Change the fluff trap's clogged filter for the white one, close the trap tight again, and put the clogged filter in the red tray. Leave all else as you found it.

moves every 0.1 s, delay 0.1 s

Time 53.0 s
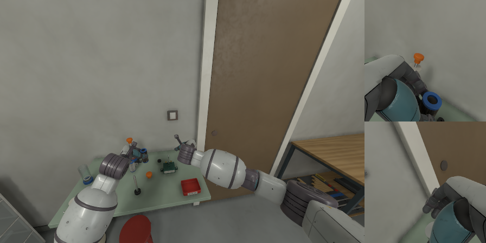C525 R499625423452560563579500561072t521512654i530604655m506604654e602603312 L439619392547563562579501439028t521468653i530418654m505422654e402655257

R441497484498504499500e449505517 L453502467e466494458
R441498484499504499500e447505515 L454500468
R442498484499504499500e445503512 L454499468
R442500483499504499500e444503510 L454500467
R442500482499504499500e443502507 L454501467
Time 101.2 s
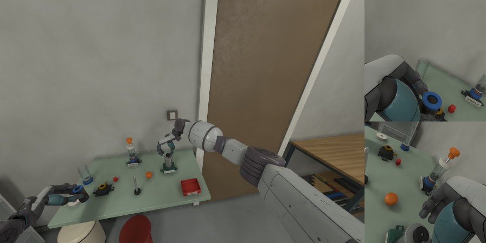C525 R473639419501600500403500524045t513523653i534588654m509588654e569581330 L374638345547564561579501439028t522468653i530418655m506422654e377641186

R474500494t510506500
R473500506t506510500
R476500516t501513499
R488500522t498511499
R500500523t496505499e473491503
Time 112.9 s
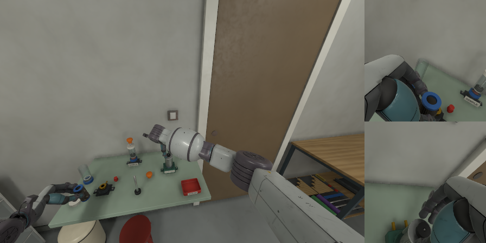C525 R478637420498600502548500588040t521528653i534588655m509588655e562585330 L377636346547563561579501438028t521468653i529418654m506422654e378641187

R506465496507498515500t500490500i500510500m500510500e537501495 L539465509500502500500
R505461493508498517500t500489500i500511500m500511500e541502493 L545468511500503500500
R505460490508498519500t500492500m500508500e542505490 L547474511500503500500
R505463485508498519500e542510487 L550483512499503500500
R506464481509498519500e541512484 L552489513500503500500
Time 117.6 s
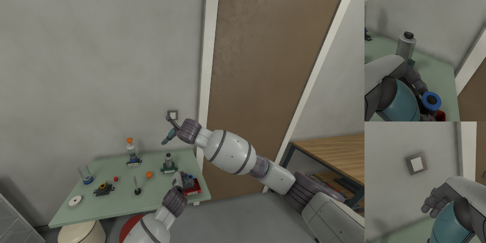C525 R481596402436571528540500592070t521513654i533603655m509604655e604596314 L511660382560564548562501421028t521468653i530418654m506422655e426664249

hold
L500503500
L500504500
hold
hold
Lt500493498i500505499m500502499
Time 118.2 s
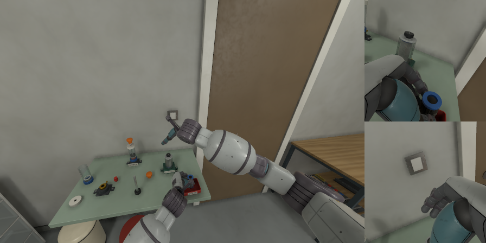C524 R481596402436571528540500592070t521513654i533603655m509604655e604596315 L511661382560564548562501421028t522468653i530418654m506422655e426664249

Lt499500500i500501500m500501500
Lt500501500i500499500m500499500
hold
Lt500501500i500499500m500498500
Lt500501500i500499500m500498500
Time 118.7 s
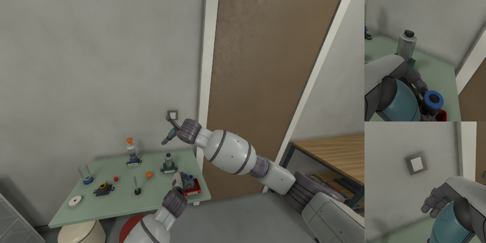C525 R481596402436571528540500592070t521513654i533603655m509604655e604596314 L511662382560564548562501421031t522470653i531416654m506421655e426664249

Lt500505500i500495500m500495500
Lt500507500i499491500m500488500
Lt500509500i499489500m500486500
Lt500509500i500490500m500487500
Lt500505500i500495500m500493500
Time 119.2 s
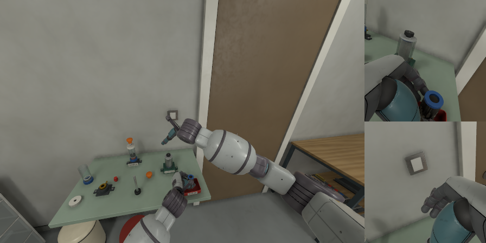C525 R481596402436571528540500592070t521513654i533603655m509604655e604596314 L511661382560564548562501421048t522477653i530407655m506409655e426664249

hold
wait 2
L495495496
L487486490
L479475483e480497494
L474468479e475496494
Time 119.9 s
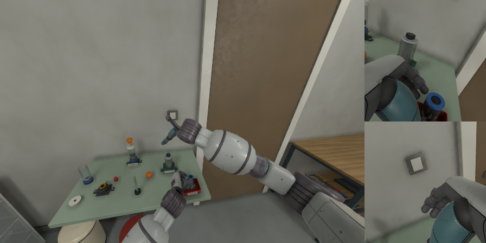C525 R481596402435571528540500592070t521513654i533603655m509604655e604596314 L508659380560564548562501422059t521482653i530402654m506402655e424664248

L472464478e474495495
L473462478e476494496
L475460479e477493499
L476459480e479492502
L478463482e482493504
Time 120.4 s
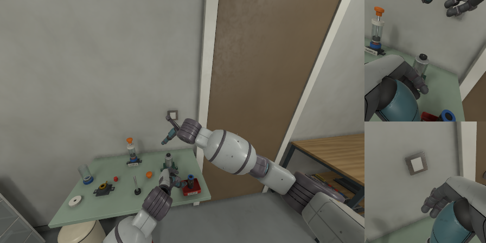C525 R481595402435571528540500592070t521513654i533603655m509604655e604596314 L495641369560564549562502422059t521482653i530402654m506402655e412662245

L480467485e485493505
L484474488e488494505
L488480491
L494488495
L498494498
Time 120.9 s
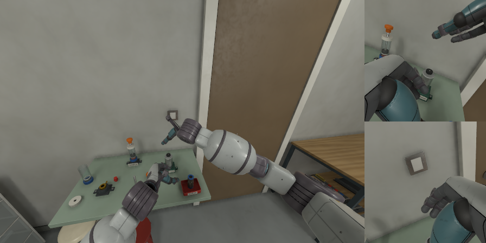C525 R481596402435571528540500592070t521513654i533603655m509604655e604596314 L486625362560564548562501422059t521482653i530402654m506402655e404659247

hold
hold
hold
hold
hold
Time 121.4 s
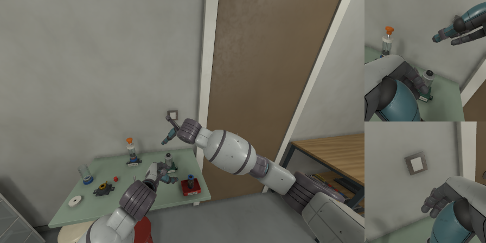C525 R481596402436571528540500592070t521513654i533603655m509604655e604596314 L485624361560564548562501421059t521482653i530402654m506402655e404658247

hold
hold
hold
hold
hold
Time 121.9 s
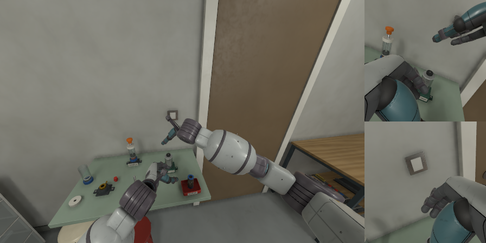C525 R481596402436571528540500592070t521513654i533603655m509604655e604596314 L485624361560564548562501421059t521482653i530402654m506402655e404658247

done
